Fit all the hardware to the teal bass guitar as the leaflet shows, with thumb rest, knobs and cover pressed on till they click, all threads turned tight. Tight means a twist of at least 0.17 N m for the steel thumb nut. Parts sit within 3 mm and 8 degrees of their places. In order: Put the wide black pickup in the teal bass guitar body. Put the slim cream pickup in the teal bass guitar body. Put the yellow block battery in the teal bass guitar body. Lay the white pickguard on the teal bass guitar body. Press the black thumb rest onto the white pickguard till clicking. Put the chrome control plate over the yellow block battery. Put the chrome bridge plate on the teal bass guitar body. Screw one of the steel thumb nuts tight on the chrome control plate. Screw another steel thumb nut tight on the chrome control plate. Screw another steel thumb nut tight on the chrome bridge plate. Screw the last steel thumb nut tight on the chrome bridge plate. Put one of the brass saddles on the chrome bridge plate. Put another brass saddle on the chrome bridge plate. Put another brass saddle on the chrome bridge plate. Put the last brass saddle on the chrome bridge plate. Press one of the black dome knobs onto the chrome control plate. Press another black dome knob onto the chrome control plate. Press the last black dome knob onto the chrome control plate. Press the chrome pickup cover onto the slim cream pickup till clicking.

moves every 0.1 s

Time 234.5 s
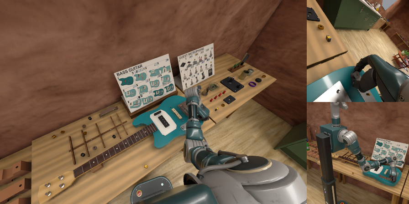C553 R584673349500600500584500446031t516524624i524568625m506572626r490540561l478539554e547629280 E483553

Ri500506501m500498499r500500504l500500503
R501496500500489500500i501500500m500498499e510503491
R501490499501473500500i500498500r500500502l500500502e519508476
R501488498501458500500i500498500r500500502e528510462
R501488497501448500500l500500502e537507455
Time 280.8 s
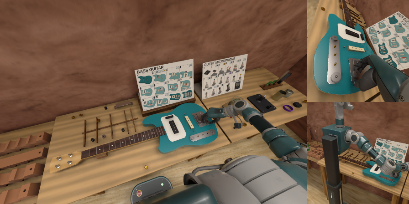C553 R594672339499600501402499521025t514527624i524567626m506567625r490542558l478541553e612594260 E483553

R499499499500441499500t501500500i499498499r500499502l500499503
R500499498500446499500t501505500i500499500m500495500r500498508l500498507
R500499498500455499500i500501500
R500499498500479499500i500501500m500498500
R501499498499511499500t500504500i500501500m500502500
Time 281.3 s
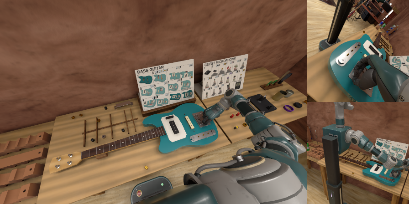C553 R595672339500600501410500455020t515531624i524567625m506564626r490540566l478539559e604597279 E483553

R501500497499537500500t500502499i500498500m500498499
R501499497500552500500t501507498i499495499m500494498r500500498l501500498e521494459
R500499497500558500500t503513495i499492498m500490496r500500497
R500499498500559500500t503515495i499492498m500489496l501500497
R501498499500555500500r500500497
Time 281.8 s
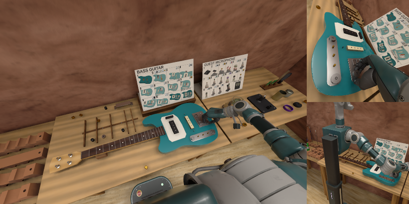C553 R594672339500600499411500546016t515533623i524566625m507564625r490540563l479539557e613593258 E483553

R501498499501547500500m499490497r500500497l501500498
R501498499501541499500t502513496r500500497l501500498
R501498499501537500500r500500497l500500498
R500498500501533500500e504492487
R499498500501531500500t499513496i499492498m500492497r500501497l500500498e495511482
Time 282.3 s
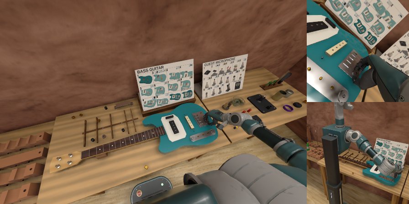C553 R594673339500600499461501592016t517533624i524566625m506562625r490540559l479539554e618587247 E483553

R498498500501530501500
R498498500500534501500t498511496i499494498m500495497l500501498
R499498500500540500500t499509497i499495499m500496498r499501499
R499498500500544499500t499510497l500501499
R500499501500550499500i499496499r499501499l500501499
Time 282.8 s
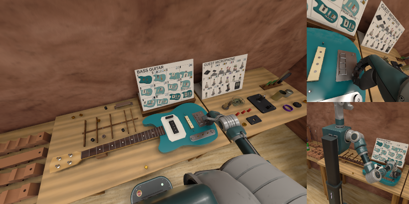C553 R594672339499600500532500595017t515532624i524565625m506562625r490542557l478541552e600611234 E483553

R500499501499555499500t500511497r500501499l500501499
R501499501499557499500t501514496i499496499m500495498r500502499
R501499502499558499500t502516495i499495498m500495498e443532539
R501499502499558499500t503517494
R502499502499557499500
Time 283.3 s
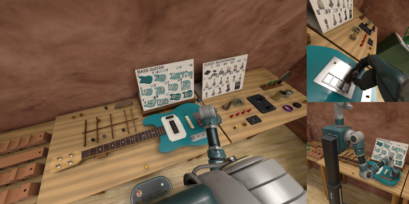C553 R595672339499600501596501528016t512531624i524563624m506561624r490543556l478541551e568633248 E483553

R502499501498557499500t505517495
R503499501498557499500t504513497i499497500m500497499e469496559
R503499501499550498500t502504499i500499500m500499500
R503499501499537498500t501500500i500501500m500501500
R503499500499507499500t502499500i500502500
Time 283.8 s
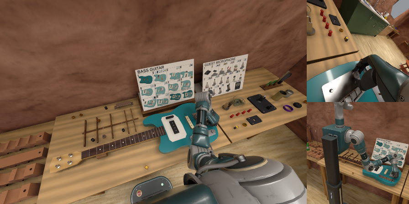C553 R596672339500600500578501438019t510529624i524564624m506563625r490543556l478541551e551632274 E483553

R503499500500477500500t502499500i500503500m500501500
R503499499501456500500t501499500m500501500
R502499498501446500500i500500499e534505446
R501499498501441499500i500498500
R500500499501440499500m500500499
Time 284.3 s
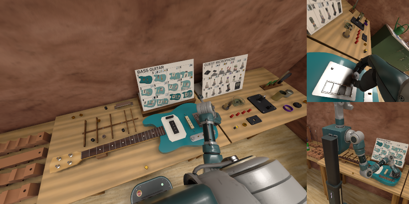C553 R596672339500600500598500520024t512526625i524565624m506564625r490543556l478541551e563634254 E483553

R500500499501441500500e554481451
R500499499501441500500t500503499
R500499499501440500500
R499499499501441500500
R499499499502447500500e567442494
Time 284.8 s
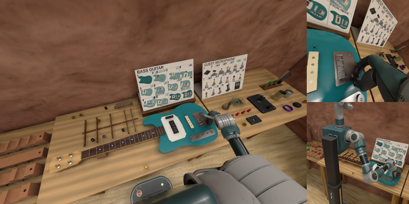C553 R594672340501600499530500595021t512528624i524564625m506564624r490543556l478541551e593618235 E483553

R499499499502453501500
R500498500501458501500t500499500i500499499
R500498500501465500500i500498499e540440530
R501499499500470500500e527451531
R502499499500472499500i500497499
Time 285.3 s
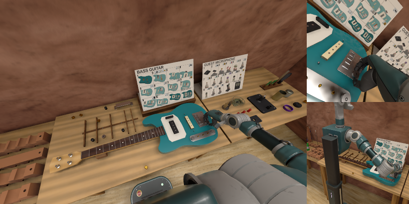C553 R593672339500600500468500595022t512527624i524565624m506564624r490543556l478541551e616588244 E483553

R502499499500472499500
R501500499500468500500e491519507
R499500498500464501500i499496499
R498500498500461501500
R500499499501453500500i499495499
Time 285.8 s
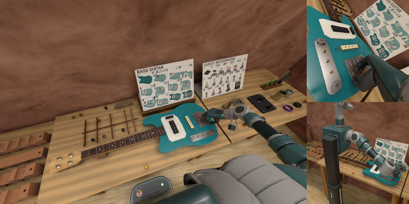C553 R594672340500600500415500552023t512527624i524565624m506564624r490543556l478541551e614592253 E483553

R500500499501446500500
R500499498500442499500i499494499
R501499498500442499500t503501501i499502501m500500501r500497510l501498509
R502498499500449499500t503504501i500504501m500502501
R502498498500460499500
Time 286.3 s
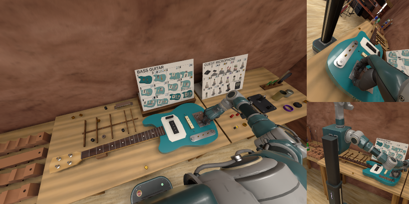C553 R594672339499600501409500458022t515529625i523567625m506565625r490540565l479539559e605597276 E483553

R501499498499477499500t501505500
R500499498t500502499i500499500m500499500
R500499498500499499500t501506498i500496500m500496499r500500499l500500499
Rt501508497i499495499m500495498r500500497l501500497
R500499498t501506499i500497500m500496499
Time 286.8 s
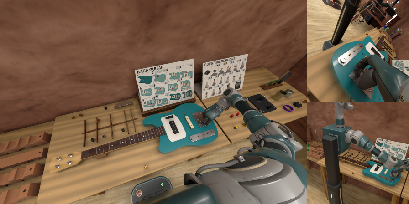C553 R595672339500600500416500446018t515533624i524566625m506566625r490540564l479539558e603597281 E483553

R500499498500503500500t501508498i499496499m500495498r500500497l501500497
R500499498500516500500t501513496i499494498m500493497r500500497
R500499498500531500500t502515495i499493498m500491497l500500498
R500499498500545500500t502516495i499492498r500500497l500500498
R500499498500554500500t503518493i499491497m499490496l500501498
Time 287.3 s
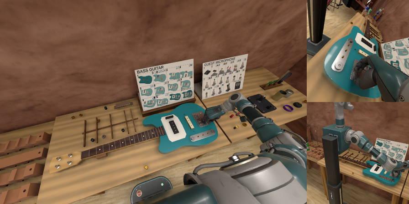C553 R595672339500600500401500484017t514534624i524566625m507565625r490540560l479539555e607596272 E483553

R500499498500558500500m499489496r500501497l500501498e520490450
R500499499501558500500t503518493l500501498
R500498500501551500500i498490497r500501498l500501498
R501498500501543500500m500490496
R501498501501539499500t501516494m500491496r500501499l500501499
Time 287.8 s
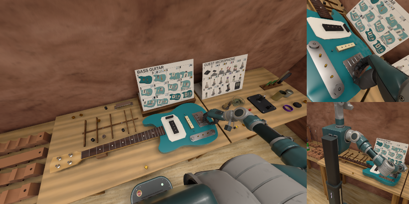C553 R594673339500600499435501576016t516535623i524567625m506564625r490541557l478541552e616591250 E483553

R501498501501535499500t501517493m500491496e509482489
R500498501501531500500r499501499e501499487
R499498501501529501500t500517493m500492497r499501499e491520480
R499498501500531500500
R499498501500536500500
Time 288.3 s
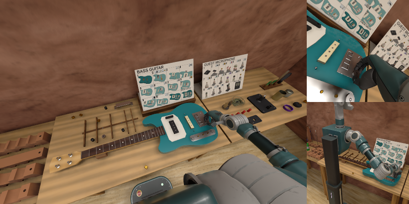C553 R593672339499600499482500598016t516534623i524566625m506563624r490543556l478542551e613594240 E483553

R500498501500542499500
R500498501499547499500
R501498502499553499500
R501499502499557499500
R502499502499558499500t500520493i499492498m500495498
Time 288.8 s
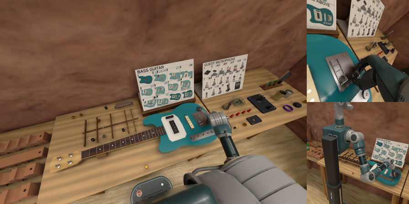C553 R595672339499600500573501568016t516532624i523564624m506561624r489543556l478542551e584625237 E483553

R502498502499558499500e443529543
R502499501498559499500t501522493i499495499
R502499501498559499500t503523492
R502499500498558499500t504522493i499497499e462501560
R502499500498555499500t506522493
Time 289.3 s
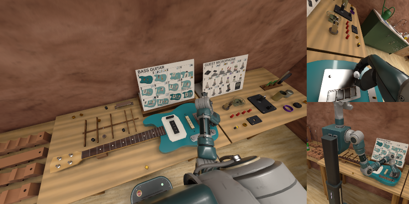C553 R596672339499600501595501468016t510530624i523561624m507561624r489543556l478542551e558634262 E483553

R502499499498547499500t508522493
R501499499499534499500t510523492
R502499499499517499500
Rt511522492
hold
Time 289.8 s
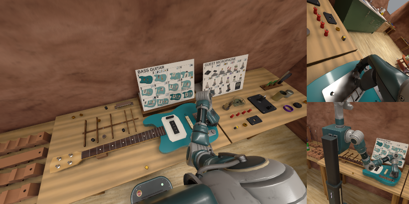C553 R596672339500600500574501433016t511531624i523562624m506562624r489543556l478542551e551631276 E483553

hold
Rt505513497i500498499m500497499
Rt500501500i500499500m500499500
Rt499499500i500501500m500501500
Rt500500499i500502500m500502500
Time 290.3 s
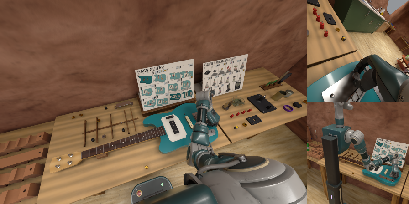C553 R597672339500600501574500433021t509526624i523562624m506562624r489543556l478542551e551631276 E483553

Rt501501499i500503500m500504500
Rt502501499i500504500m500504500
R498499499t503502500i500502500
Ri500499500
R499499500500494500500t503503500i500499500
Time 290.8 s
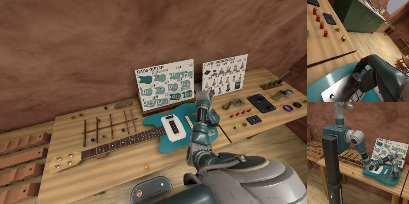C553 R596672339500600500575500434026t509525624i523565624m507566624r489543556l478542551e550631276 E483553

R499499500500484500500i500499500
R499499499500473500500
R499499498501464500500t502503499e519507465
R499499498501462500500t504501500i501500501m500498501r501498510l501497509
R499499498500466500500t503500501
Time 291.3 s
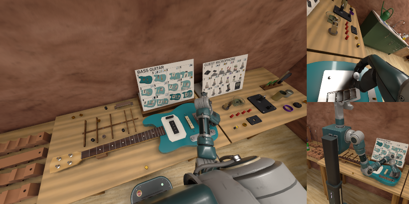C553 R596672339500600500599500484025t514525624i524565625m506565625r490541561l478539556e557634262 E483553

R499499499500475500500t502499501i500499501m500497501
Ri500497500m500496500l500500502
R499500499501497500500i500496500m500496500
R499500499i500496500m500496500
R500499499500504501500t500506499i500501500m500499500
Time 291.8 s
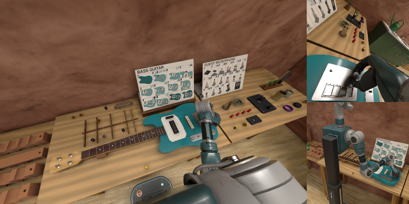C553 R596672339500600500600500500021t515524625i524561625m507560625r490541566l478539560e561634256 E483553

R500499499500513501500t501514497i499497499m500497498r500500499l500501498
R499500499500521500500t502522494i499493498m499493497r500500497l501500497
R500499499499525499500t502524493i499491497m499491496l501500497
R501499499499526499500m499489495r499500497l501501497e490496527
R501499499500526500500t505523492i498492497r499500497l501500497
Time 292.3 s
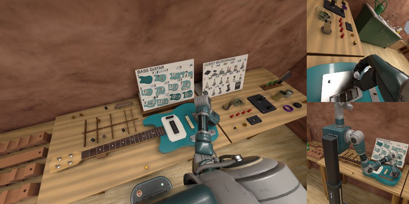C553 R596672339500600500592500460015t511529624i524559624m506560624r490541562l479540556e555634266 E483553

R501499499500526500500l500500498
R501499498500525500500t509523492r500501497l500500498
R500499498500520499500
Rr500501497l500501498
R501499499500503500500
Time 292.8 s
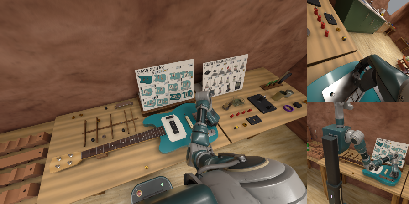C553 R596672338500600500575500434015t511529624i523559624m506560624r490541558l478540553e550631276 E483553

hold
Rt510523492i498492497m500489495r500501498l500501498
Rt506513497i499495499m500494498r500501499l500500499
Rt500501500i500499500m500499500r500500501l500500501
Rt500499500i500501500m500501500
Rt500499500i500502500m500502500
Rt501499500i500503500m500502500
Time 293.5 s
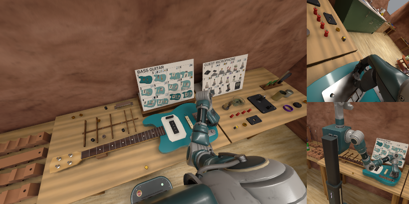C553 R596672339500600500575500433020t510526624i524560625m506562625r490542558l478541553e550631276 E483553

Rt501499500i500503500m500503500
Rt503497500i500506500m500506500r500500502l501499502
Rt505497500i500506501m500506500r500499505l501498503
Rt505497500i500505501l500499502
Rt503500500r500499505l500500502
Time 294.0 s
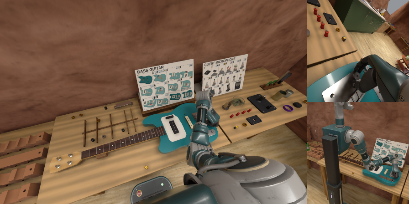C553 R596672339500600500574500433031t515522624i524568625m506568625r490541563l478539555e550631276 E483553

R499497498500493500500t501502500i500502500m500501500r500499503l500500502
R500492498500478500500r500500502
R500488498501463500500r500500501l500500502e520508465
R501488498501451500500r500500501e530507452
R500491498501447500500l501500502e534503450
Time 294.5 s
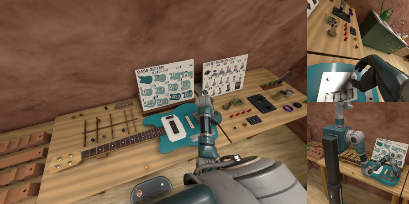C553 R597668339500600500599500487030t516524624i524569625m506569625r490540566l478539558e558634263 E483553

R500495498501453500500e533498456
R498495499501466500500
R495490499501482500500
R484488498500489500500t500499500i500501500m500501500
R464493496500486500500
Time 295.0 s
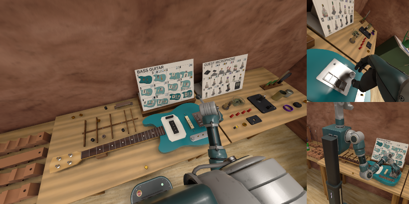C553 R591663338500600500594500535031t515524624i524570625m506570625r490540566l479539559e568633248 E483553

R446499494500480500500e496501483
R438500493500477500500e496501483
R436500492500476500500e496501485
R436501493500475500500e496501489
R436501493500475500500e497500493
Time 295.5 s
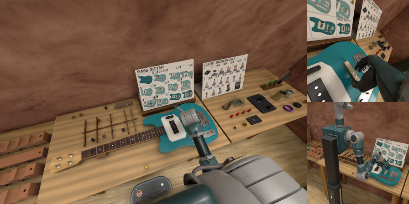C553 R558664335501600499570500571032t515524624i524570625m506570625r490540566l479539559e565634240 E483553

R435500493500475501500e497500497
R435500493500475501500e496501501
R435500493500475501500e494502505
R435500493500475501500e492503508
R435500493500475501500e491503511
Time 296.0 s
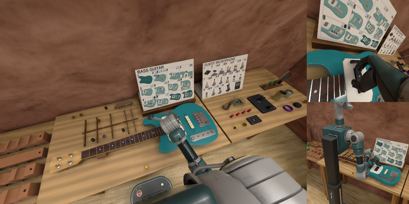C553 R524664332501600499531500595032t515524624i524570625m506570625r490540566l479539559e562634241 E483553

R435500493500475500500e489503514
R435500493500475500500e487503517
R435500493500475501500e485503519
R435499493500475501500e488501527
R435499493500475501500e490498534
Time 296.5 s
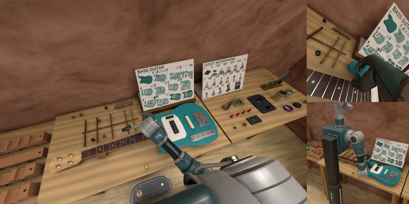C553 R493665329502600499489501599032t515524624i524570625m506570625r490540566l479539559e555636252 E483553

R436500493500476501500e486497534
R436500493500476501500e484495539
R435500492500475501500e485491548
R436502493500475501500e480489545
R437506493500475501500e470490534
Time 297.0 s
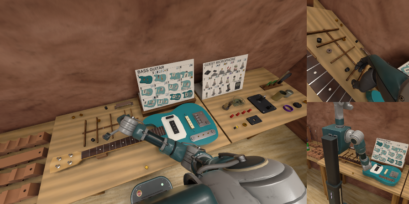C553 R455666325502600500442501582032t515524624i524570625m506570625r490540566l479539559e546633273 E483553

R437508492500475501500
R437511492500476501500
R440517493499477501500
R446523494500479501500
R458525495500484501500e469484517
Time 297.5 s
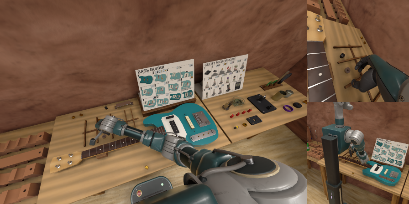C553 R425676321502600500414501550032t515524624i524570625m506570625r490540566l479539559e525626284 E483553

R476524496500491501500e482486517
R491518499500497501500e493491512
R498509500
hold
hold
hold
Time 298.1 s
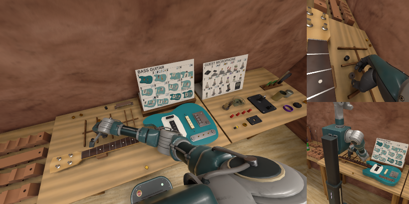C553 R420682321501600500411501546032t515524624i524570625m506570625r490540566l479539559e520622289 E483553

R500508498e499497504
R499515497e498495506
R499514498e497495506
R500510498e498496504
hold
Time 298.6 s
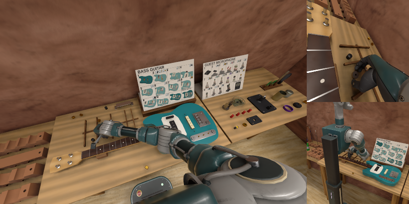C553 R420688320501600499411501546032t515524624i524570625m506570625r490540566l479539559e519621291 E483553

R500502499
hold
Rt500505500i500494500m500495500
Rt500510500i500489500m500489500
Rt500504500i500498500m500499500
